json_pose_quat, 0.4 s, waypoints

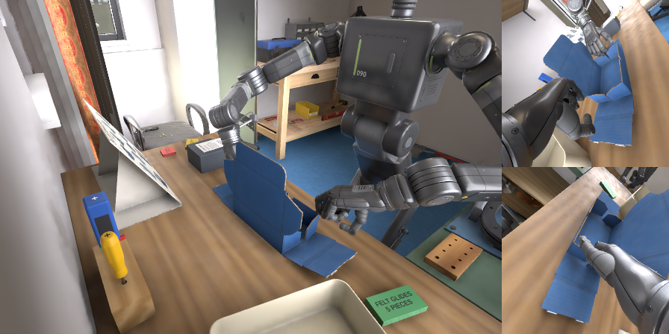R 485 -111 51, -1 -14 -99, 1 99 -14, 0, tips 64 95 80, 23 80 105, 4 84 112, -13 78 106, -31 68 91. L 472 228 116, 28 -18 -94, -40 87 -28, 18, tips 17 -24 106, 17 -70 108, 6 -44 74, -10 -40 64, -22 -39 59. Base. Camera 897 515 553, -49 -70 -51, -82 58 0
{"right": {"position": [0.485, -0.111, 0.051], "rotation": [0.007, -0.004, -0.997, 0.071], "gripper": 0.000, "thumb": [0.064, 0.095, 0.080], "index": [0.023, 0.080, 0.105], "middle": [0.004, 0.084, 0.112], "ring": [-0.013, 0.078, 0.106], "little": [-0.031, 0.068, 0.091]}, "left": {"position": [0.472, 0.228, 0.116], "rotation": [0.116, -0.220, 0.961, -0.120], "gripper": 0.018, "thumb": [0.017, -0.024, 0.106], "index": [0.017, -0.070, 0.108], "middle": [0.006, -0.044, 0.074], "ring": [-0.010, -0.040, 0.064], "little": [-0.022, -0.039, 0.059]}, "base": [0.000, 0.000, 0.000]}

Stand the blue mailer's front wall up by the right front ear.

{"right": {"position": [0.483, -0.113, 0.041], "rotation": [0.017, -0.004, -0.996, 0.090], "thumb": [0.064, 0.096, 0.079], "index": [0.024, 0.081, 0.105], "ring": [-0.014, 0.080, 0.107]}, "left": {"position": [0.456, 0.262, 0.130], "rotation": [0.054, -0.261, 0.946, -0.186], "thumb": [0.017, -0.023, 0.107], "middle": [0.006, -0.043, 0.073], "ring": [-0.010, -0.040, 0.066], "little": [-0.021, -0.039, 0.059]}}
